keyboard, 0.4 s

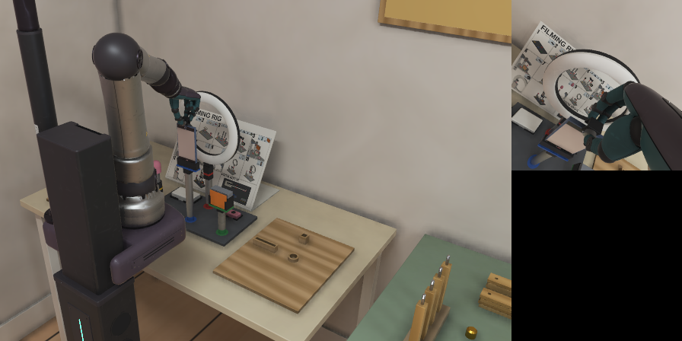R -209 648 1542, 4 99 12, 52 -12 84, 20, tips 15 29 124, 23 64 125, 6 64 125, -10 43 56, -22 42 51. Base. Camera 1781, 1 47 88, 100 -2 0

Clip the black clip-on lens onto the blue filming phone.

> a1 f3 s2 i8 q1 l5 x15
